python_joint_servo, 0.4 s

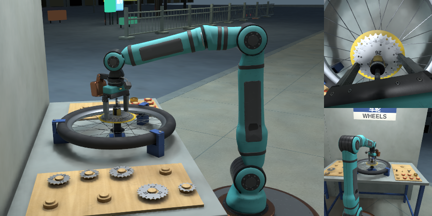R joints 19 -2 106 0 76 34, 602 -185 120, 0 0 -100, 80 60 0, 110. Camera 884 1357 601, -29 -92 -28, -95 30 0
arm.servo_j([0.329, -0.030, 1.848, 0.000, 1.323, 0.594])
arm.gripper.move(0.110)

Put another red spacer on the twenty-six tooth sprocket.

arm.servo_j([0.338, -0.038, 1.823, -0.001, 1.352, 0.585])
